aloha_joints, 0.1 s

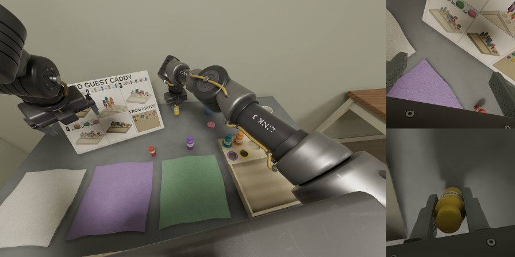R joints 93 -15 -127 24 -61 27 -55, 732 -35 58, 25 7 -97, 26 -96 0, 31. L joints 142 27 -125 131 -75 7 -142, 482 285 264, 40 28 -87, 57 -82 0, 110. Torso joints 662. Base. Head -11 49. Camera 127 -15 555, 65 -13 -75, -20 -98 0
[2.479, 0.467, -2.177, 2.291, -1.300, 0.127, -2.477, 1.00, 1.626, -0.258, -2.213, 0.417, -1.062, 0.479, -0.963, 0.28, 0.662, 0.000, 0.000, 0.000, -0.200, 0.850]

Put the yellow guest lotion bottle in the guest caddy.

[2.479, 0.466, -2.176, 2.292, -1.300, 0.128, -2.476, 1.00, 1.701, -0.187, -2.084, 0.554, -1.138, 0.385, -0.971, 0.22, 0.662, 0.000, 0.000, 0.000, -0.200, 0.850]
